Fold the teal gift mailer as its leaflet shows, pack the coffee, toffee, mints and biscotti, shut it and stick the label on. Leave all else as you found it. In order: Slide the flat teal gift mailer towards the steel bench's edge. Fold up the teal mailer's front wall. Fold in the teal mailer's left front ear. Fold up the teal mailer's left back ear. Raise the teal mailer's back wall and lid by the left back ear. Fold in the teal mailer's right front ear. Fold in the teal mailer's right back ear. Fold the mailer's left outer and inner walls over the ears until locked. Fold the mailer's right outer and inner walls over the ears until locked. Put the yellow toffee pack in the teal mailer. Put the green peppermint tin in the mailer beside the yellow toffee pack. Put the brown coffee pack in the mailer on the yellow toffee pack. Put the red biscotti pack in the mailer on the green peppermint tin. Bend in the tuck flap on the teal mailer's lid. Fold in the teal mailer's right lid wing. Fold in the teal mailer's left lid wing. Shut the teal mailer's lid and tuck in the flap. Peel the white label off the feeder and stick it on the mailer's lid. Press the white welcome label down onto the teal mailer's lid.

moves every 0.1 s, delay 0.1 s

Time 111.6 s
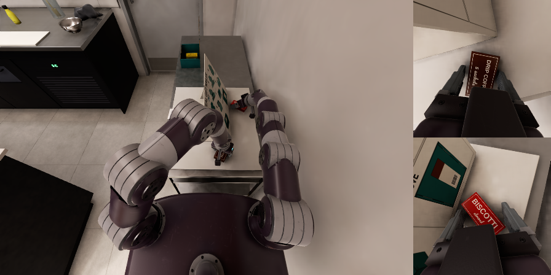C557 R550694436473579556590500543086e556622340 L521695352512596525590500456074e490580310 E500557

R499499498500500500497 L499499499501500500497
R499499498500500500497
R499498498500500500497 L499499499500500500497
R499498498500500499497
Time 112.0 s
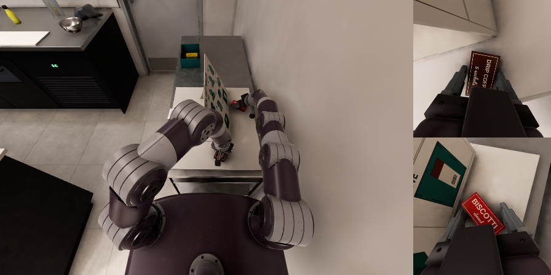C557 R550694436473579556590500543080e556622340 L521695352512596525590500456068e490580309 E500557

R499499498500500499497 L499500499500500499497
R499499498500500500497
R499498498500500500497 L499499499500500500497
R499498498500500500497
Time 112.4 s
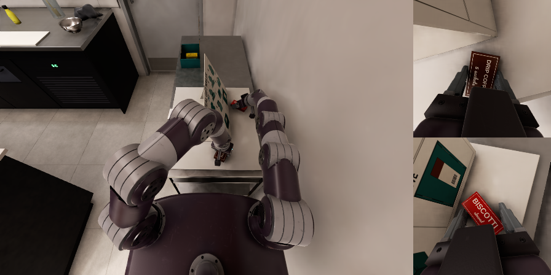C557 R550694436474579556590500543074e556622340 L521695352513596525590499456062e490580309 E500557

R499498498500500500497 L499499498500500500497
R499498498500500500497
R499499498500500500497 L499500499500500500497
R499499498500500500497
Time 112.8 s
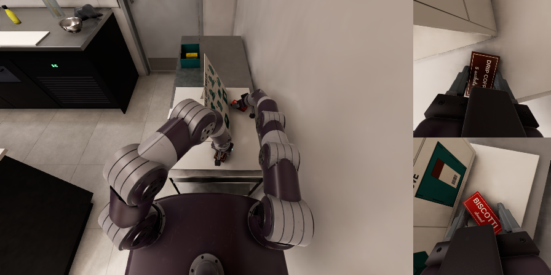C557 R550693436473579555590500543069e556622340 L521695352512596525590500456058e490580309 E500557

hold
R499500499500500500497
hold
R499499498500500500497
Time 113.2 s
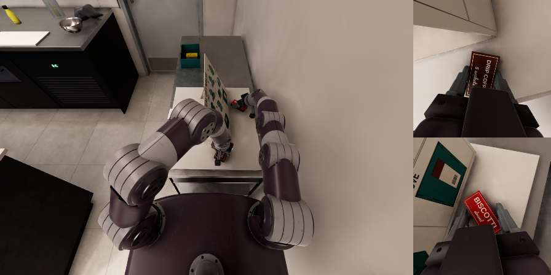C557 R550693437473579555590500543063e556623341 L521695352512596525590500456057e490580310 E500557

R499499498
R499499499500501500497
hold
R499499498501500500497
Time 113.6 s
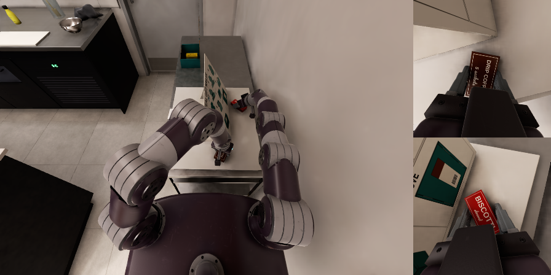C557 R550694437473579555590500543057e556622341 L521695352512596525590500456057e490580310 E500557

R499499498
R499499499500500500497
hold
R499498499500500500497
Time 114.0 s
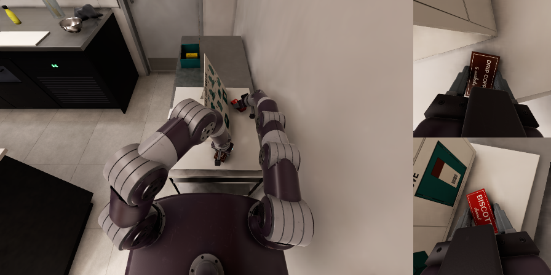C557 R550694436473579556590500543052e556622340 L521695352512596525590500456057e490580310 E500557

hold
R499499498500500500497
hold
R499499498500500499497
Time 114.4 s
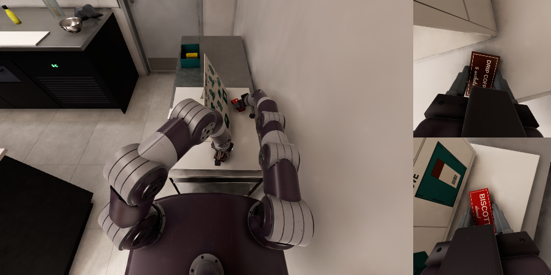C557 R550694437473579556590500543046e556622340 L521695352512596525590500456057e490580310 E500557

hold
R499498498500500500497
hold
hold
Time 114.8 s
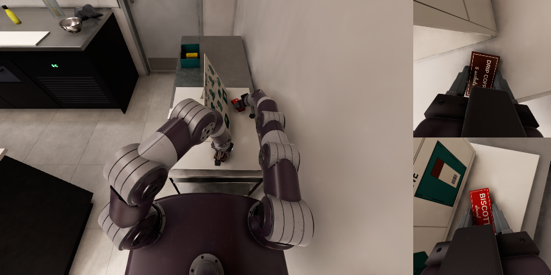C557 R550694436474579556590500543044e556622340 L521695352512596525590500456057e490580310 E500557

hold
hold
R498498498
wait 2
R499498498
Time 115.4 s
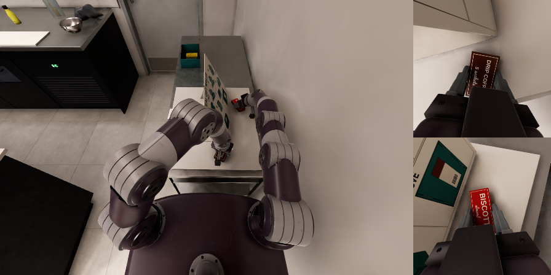C557 R549694436473579556590500543044e556622340 L521695352512596525590500456057e490580310 E500557

hold
hold
R499478495499501500500 L497478495
R499458490498502500500 L493457491499498500500
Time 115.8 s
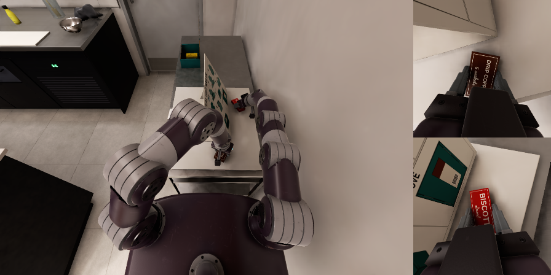C557 R549693436473579556590500543044e556621340 L521695352512596525590500456057e490580310 E500557

R498452478496503499500 L486450484498496500500
R497460467493504498500 L478456479497494501500
R497467460492505498500 L467469479496492501500
R497476455491505498500 L457483481495492501500
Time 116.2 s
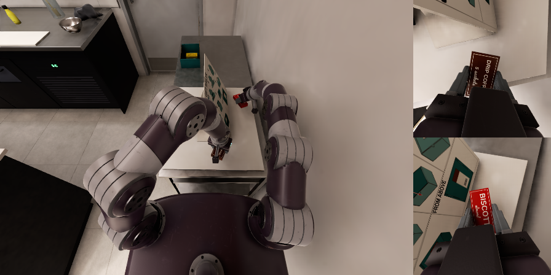C557 R549676428477582552592501539044e554596337 L515676346511597523592499461057e483563301 E500557

R498485452491505498500 L451490483494492502500
R499492449491506498500 L449494484495492502500
R499494447491506498500 L449495484495491501500
R499495446491505498500 L449495483495491501500
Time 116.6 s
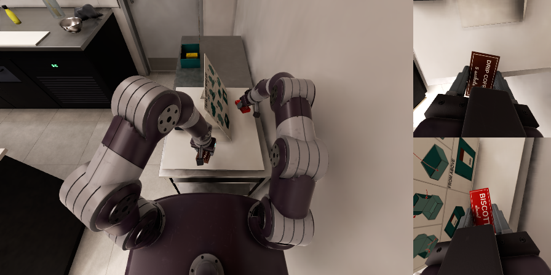C557 R549669408483588544595503530044e552576327 L495671339507598516596498473057e472555297 E500557

R499496446491505498500 L448495483495492502500
R499496446491505498500 L448496483495491502500
R499496447491506498500 L448496483495491502500
R500496447491506498500 L449495483495492502500
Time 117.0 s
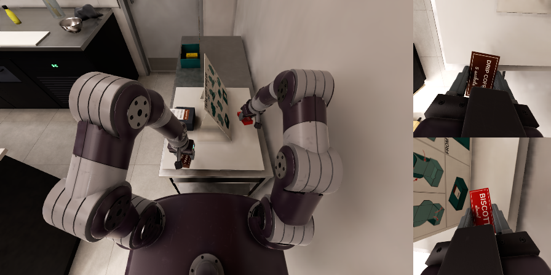C557 R548667385489593534597503522044e550564317 L472670332504599510599498486057e460551295 E500557

R500495447491505498500 L449495483495492502500
R499495447491505498500 L453496484496492502500
R499496446491506498500 L470497490497495502500
R500496447491506498500e497482482 L490498496499498502500e497500499
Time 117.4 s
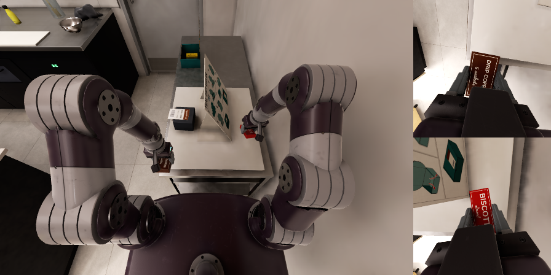C557 R548666363494597523599503513044e548555307 L451668325502600503600498498057e450549292 E500557

R501496447491505498500 L498499499
R500496447491505499500
R500495446491506499500
R499495450492505498500
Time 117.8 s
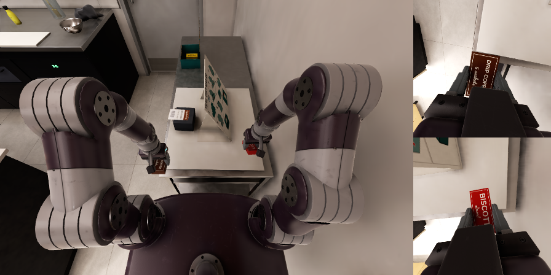C557 R548665340498599511600501505044e547548298 L448669325500600502600500499057e449550292 E500557

R499497469495503498500
R500499489 L500499499
hold
hold
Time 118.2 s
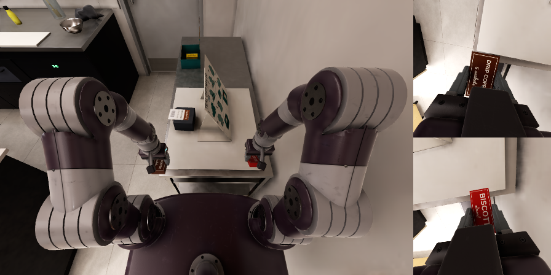C557 R548664327501600505600499499044e546545292 L448669325500600502600500499057e449550292 E500557

R500499499499500500500
hold
hold
L500499498
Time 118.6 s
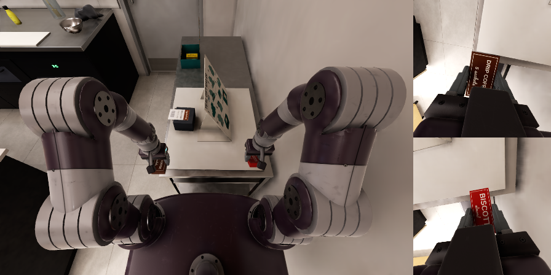C557 R548664327501600503600499499044e546546291 L448669325500600502600500499057e449550292 E500557

hold
hold
hold
B499502499
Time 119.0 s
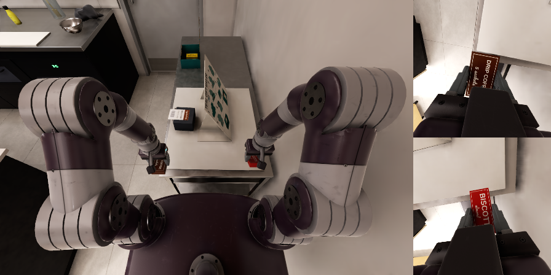C557 R548664327501600503600499500044e546546292 L448669324500600502600500499057e449550292 E500557

B497507495
B494514489
B491522483
B488530477
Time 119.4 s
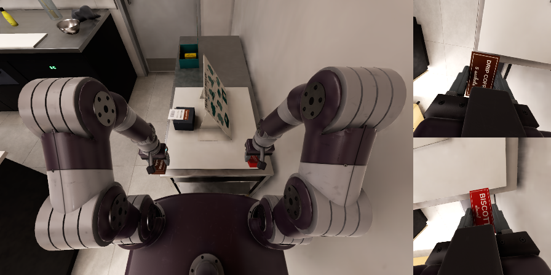C557 R547664326500600503600500499044e546546292 L447669324500600502600500499057e449550291 E500557

B486537472
B484543467
B482548463
B480553459
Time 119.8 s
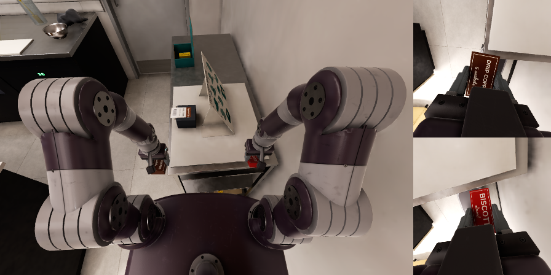C557 R547664327500600503600500500044e548546293 L448669324500600502600500499057e451550292 E500557

B479557456
B478560454
B476564452
B476565451
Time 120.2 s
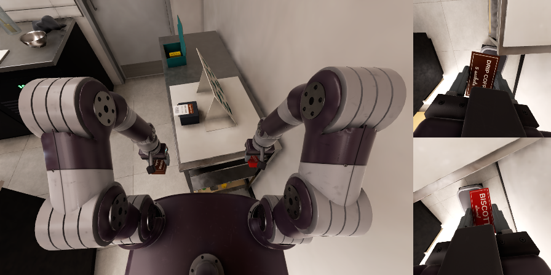C557 R547664327500600503600500500044e548546294 L448669325500600502600500499057e451550292 E500557

B476565450
B477564450
B477562452
B477561454
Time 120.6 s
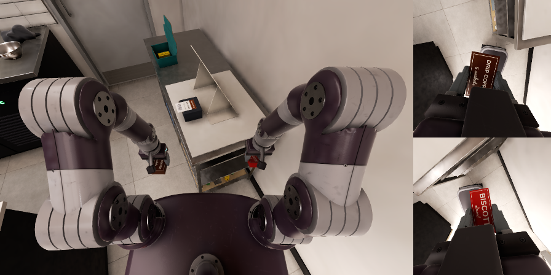C557 R548664327501600504600499499044e549546295 L448669325500600502600500499057e452550293 E500557

B478558456
B480554459
B482549463
B484542467
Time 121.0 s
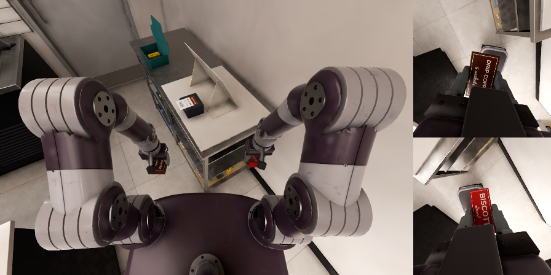C557 R548664327501600504600499499044e549546294 L448669325500600502600500499057e452550293 E500557

B486536471
B488530476
B491523483
L502499500 B494515489
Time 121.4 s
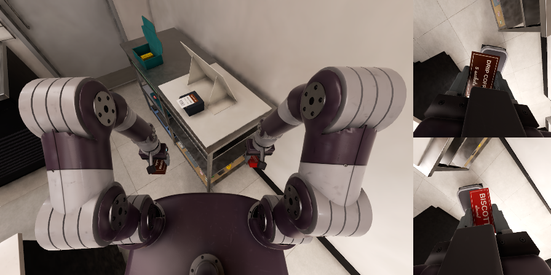C557 R548664327501600503600499499044e548546293 L448669325500600502600500499057e451550292 E500557

B497508494
hold
B501503499
B503506497
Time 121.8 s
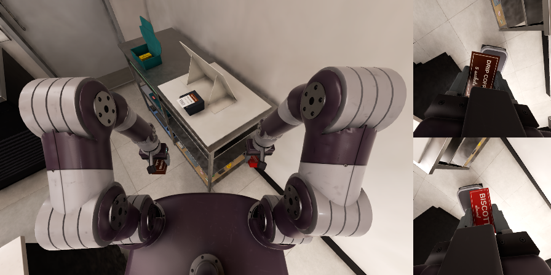C557 R548664327501600503600499499044e547546292 L448669325500600502600500499057e450550292 E500557

B505510495
B506514495
B507517494
B509520492
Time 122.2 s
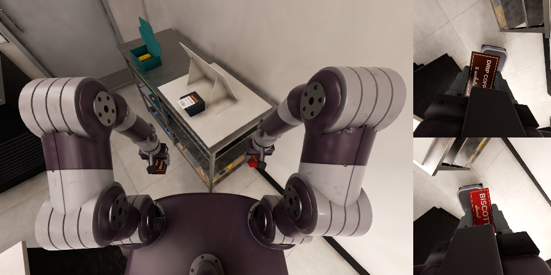C557 R548664327500600503600500500044e547546291 L448669325500600502600500499057e450550291 E500557

B510523490
B511526489
B513530487
B514532486
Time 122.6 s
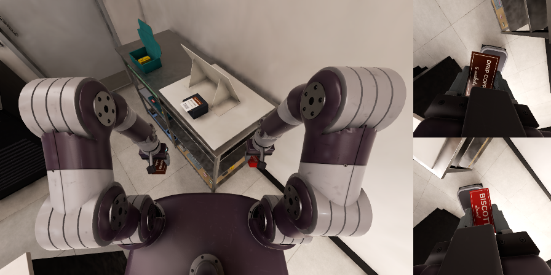C557 R547664327500600503600500500044e547546291 L448669325500600502600500499057e450550291 E500557

B515535486
B517538484
B518540483
B519543482
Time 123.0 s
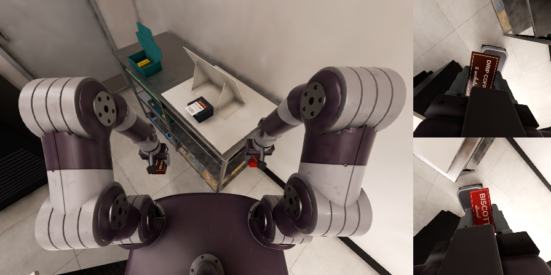C557 R548664327500600503600500500044e548546291 L448669325500600502600500499057e451550291 E500557

B520546481
B521549480
B522550479
B524552478
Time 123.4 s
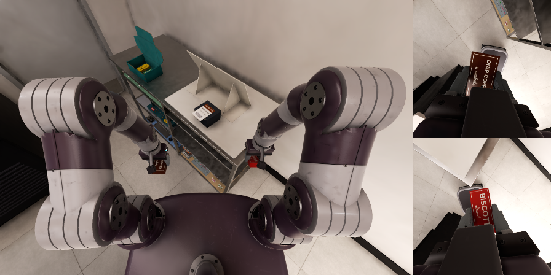C557 R548664327500600503600500500044e549546291 L448669325500600502600500499057e452550290 E500557

B525555477
B525557476
B526558475
B527560475
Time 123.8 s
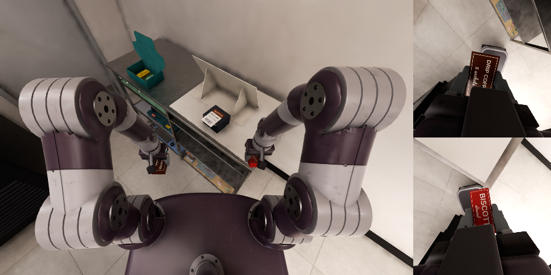C557 R548664327500600503600500500044e549546291 L448669325500600502600500499057e452550290 E500557

B527561475
B528563474
B529565473
B530565472
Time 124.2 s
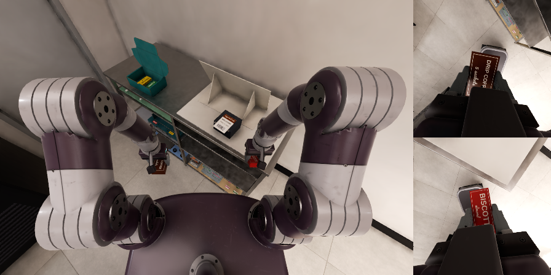C557 R548664327500600503600500500044e549546291 L448669325500600502600500499057e452550290 E500557

B530566472
B530567472
B530567472
B531567472
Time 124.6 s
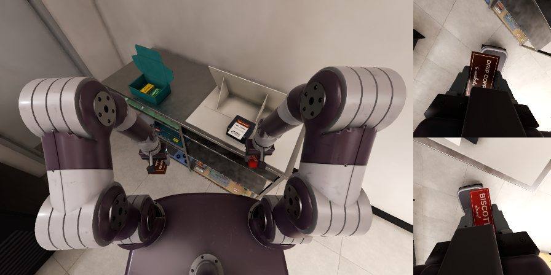C557 R548664327501600503600499500044e550546291 L448669325500600502600500499057e453550290 E500557

B531568471
B531568471
B531569471
B531568472
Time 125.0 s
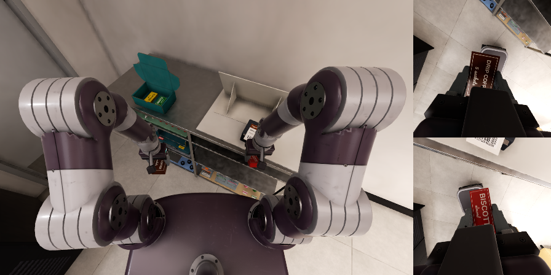C557 R548664327500600503600500500044e549546291 L448669325500600502600500499057e453550290 E500557

B530567472
B531567471
B531567472
B529565473
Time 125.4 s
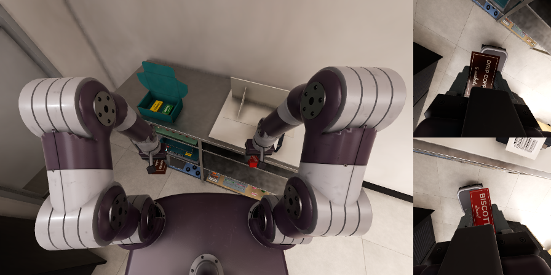C557 R548664327501600503600499500044e549546291 L448669325500600502600500499057e453550290 E500557

B529564473
B529564473
B527562474
B527561474
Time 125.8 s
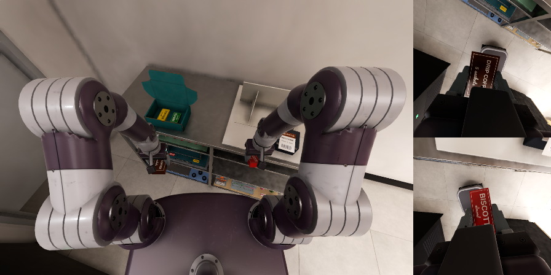C557 R548664327501600503600499499044e550546291 L448669325500600502600500499057e453550290 E500557

B527559475
B526557476
B525555477
B523553478
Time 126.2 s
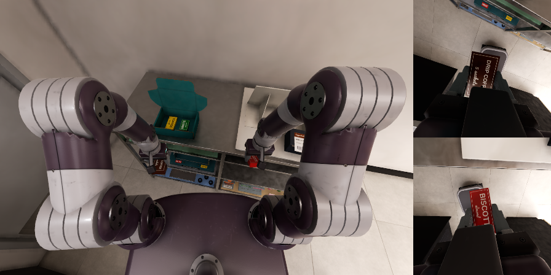C557 R548664327501600503600499500044e549546291 L448669325500600502600500499057e452550290 E500557

B523552479
B522549480
B521547480
B519544481
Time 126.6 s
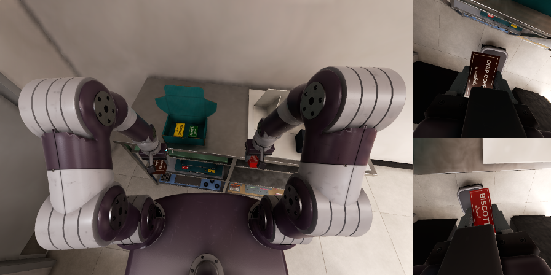C557 R548664327501600503600499500044e549546291 L448669325500600502600500499057e452550290 E500557

B518541483
B517539484
B516535485
B515533486
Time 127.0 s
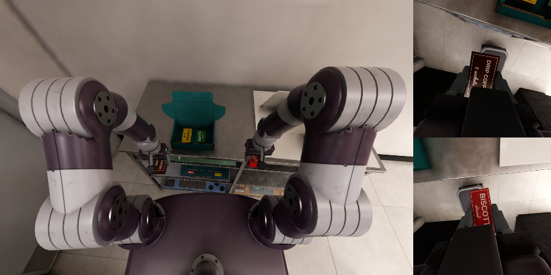C557 R548664327501600503600499500044e548546291 L448669325500600502600500499057e452550290 E500557

B513530487
B512528488
B510524490
B509521491
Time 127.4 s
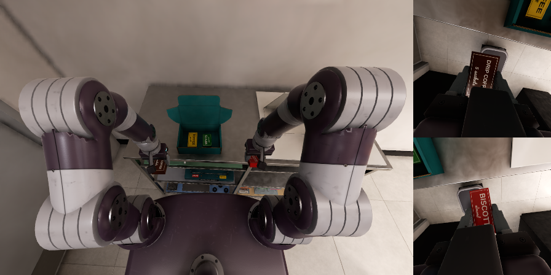C557 R548664327501600503600499500044e548546291 L448669324500600502600500499057e451550291 E500557

B508518493
B506515494
B505511495
B504508497
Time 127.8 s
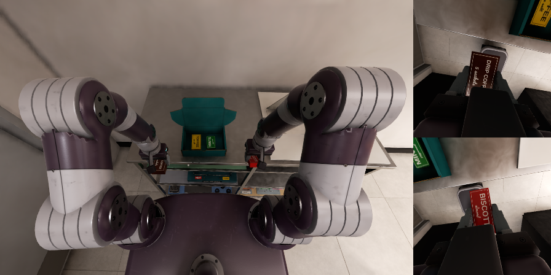C557 R548664326501600503600499500044e547546291 L448669324500600502600500499057e450550291 E500557

B502505498
hold
hold
hold
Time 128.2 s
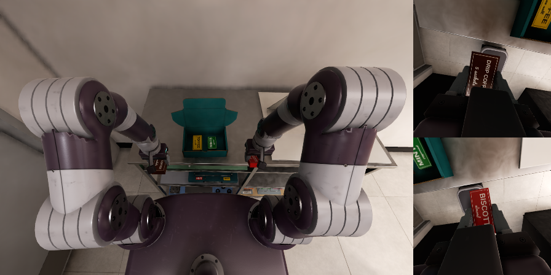C557 R548664326501600503600499500044e547546291 L448669324500600502600500499057e450550291 E500557

hold
hold
L518501512503500500500
L536503525506499500500
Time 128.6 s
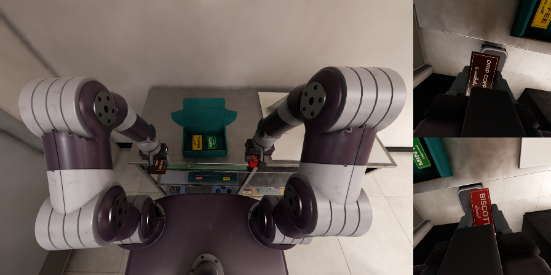C557 R548664327501600503600499500044e546546292 L449669325500600503600500500057e449550292 E500557

L543504530506499500500
L544504530507499500500
L544504530507499500500
L542504530507499499500
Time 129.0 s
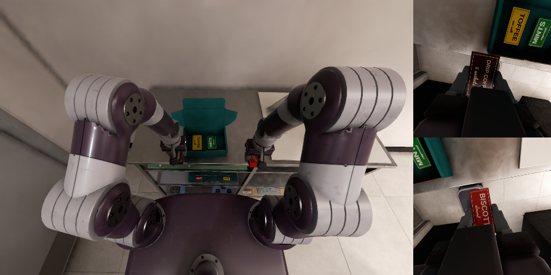C557 R548664327501600503600499500044e546546291 L468671338499599512600501501057e458553297 E500557

L539504534507499499500
L533505538507500499500
L522507544507500499500
L511511546507500499500
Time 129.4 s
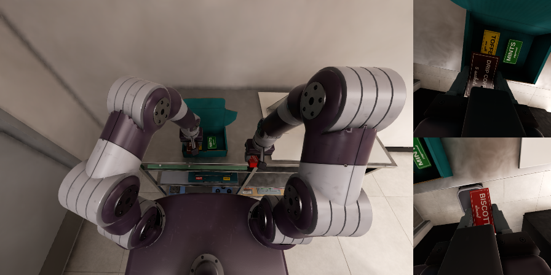C557 R548664327501600503600499500044e546546292 L483674354499598521600501502057e468560304 E500557

L505524537505500500500
L502536524504500500500
L500537511
L499530502
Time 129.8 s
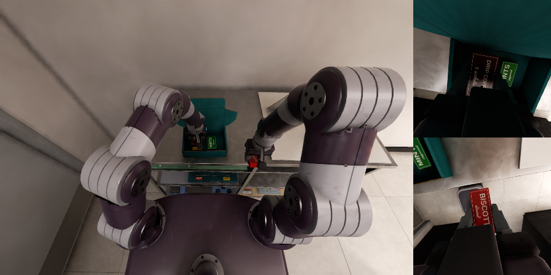C557 R548664326501600503600499500044e546546291 L486686368499596527600501503057e471572315 E500557

L499517498
hold
L500499499
hold
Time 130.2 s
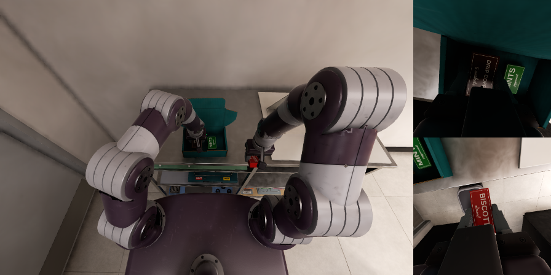C557 R548664326501600503600500499044e546545291 L486693368499596528600500502057e472579317 E500557

hold
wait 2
R500500499
hold
hold
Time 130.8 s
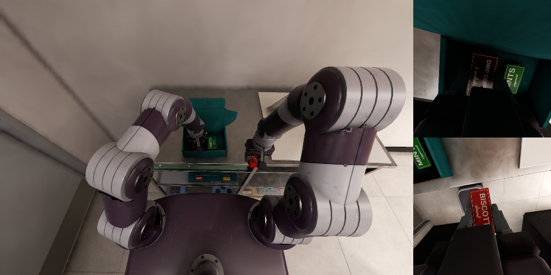C557 R548664326501600503600500500044e546546291 L486693369499596528600500502057e472579317 E500557

hold
L499500499500500500514
hold
hold
L500499499
